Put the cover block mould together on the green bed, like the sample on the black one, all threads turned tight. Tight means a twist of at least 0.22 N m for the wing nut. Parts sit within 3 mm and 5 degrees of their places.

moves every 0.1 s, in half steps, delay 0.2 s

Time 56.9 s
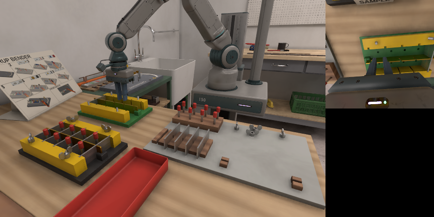C523 R459571429500600500412500547018e523459462

R587496423
R587496423
R588496421e533492476
R588498421
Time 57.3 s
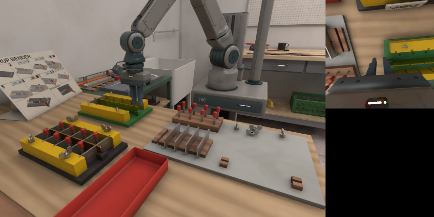C523 R477570413500600500412500547018e532455455

R587498423
R585500422
R581508429
R568518440
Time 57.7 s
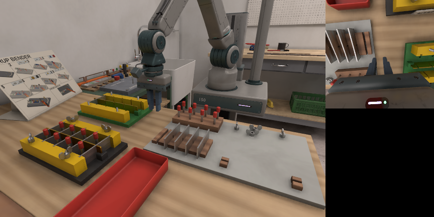C523 R496570398500600500412500547018e539454450

R547528457
R523536479
R506532494
R500518500
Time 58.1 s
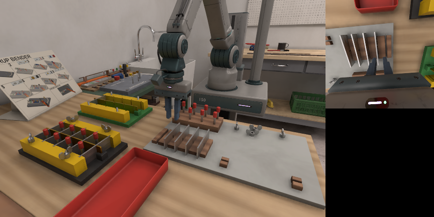C523 R508574387500600500412500547018e541457443

hold
hold
hold
hold
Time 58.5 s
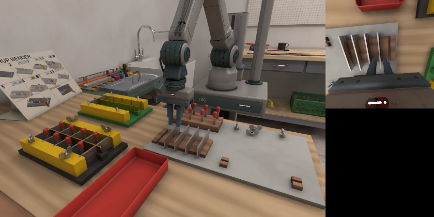C523 R509577386500600500412500547018e540458442

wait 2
R498514499
R498528499
R498538499
R500536500
R502524501
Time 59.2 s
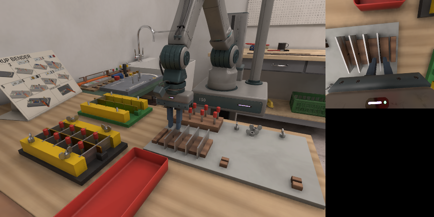C523 R508582386500600500412500547018e538460440

R500510500
R500502500
hold
hold
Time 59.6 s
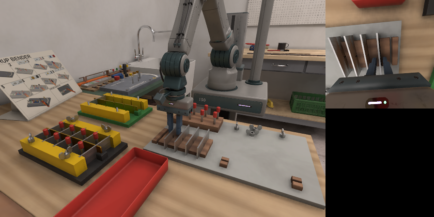C523 R508585386500600500412500547018e537461438

R500500500498500499482
hold
hold
hold
R500490500
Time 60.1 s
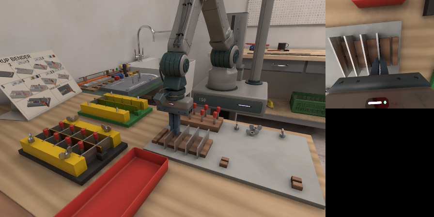C523 R508585386501600499412501547003e537461438

R500474500
R494446506
R486420515
R467414531
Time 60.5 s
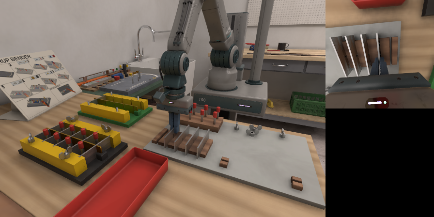C523 R508582386501600499412501547003e539459441

R446430553
R425456570
R417478579
R416492581
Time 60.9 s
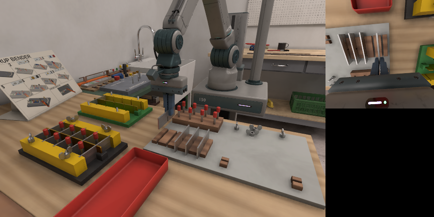C523 R500567394501600499412501547003e540453452

R416496581502500501500
R413498582
R413498582
R415498583
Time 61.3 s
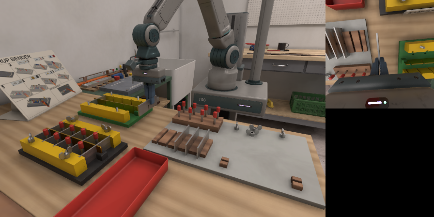C523 R482565410501600499412501547003e534453458

R416496581
R416496581
R416496581
R416496581
